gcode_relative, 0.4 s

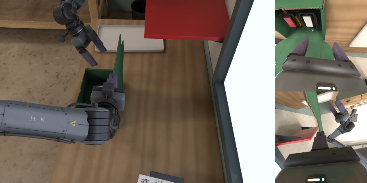R 390 -136 273, -9 98 -20, -100 -9 2, 2. L 270 81 153, 53 -11 -84, 16 99 -2, 81. Base. Camera 568 -712 937, -11 63 -77, 99 17 0

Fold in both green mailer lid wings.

T1 G91 G1 X0.4 Y0.7 Z0.0 A0.0 B0.0 C0.0 S0.3
T2 G91 G1 X5.4 Y48.3 Z14.1 A-0.6 B-6.3 C-9.6 S94.0
